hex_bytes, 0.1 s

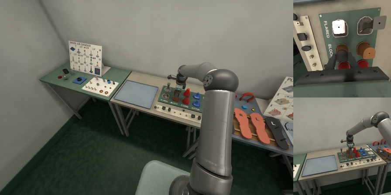R 248 633 601, 0 100 0, 34 0 94, 38. Base. Camera 706, 0 75 66, 100 0 0

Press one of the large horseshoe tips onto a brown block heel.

8008008008008008008C1800800800
